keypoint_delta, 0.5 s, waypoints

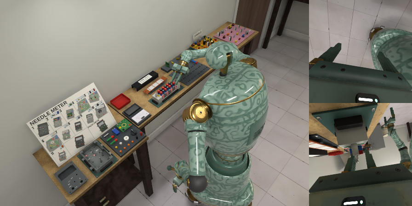R 59 1108 1276, -49 51 -71, 82 -1 -58, 27. L 69 1486 714, 0 100 0, 70 0 71, 110. Base. Camera 1983, -5 71 70, 100 7 0

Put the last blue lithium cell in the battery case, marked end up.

R502467504506503498499505505
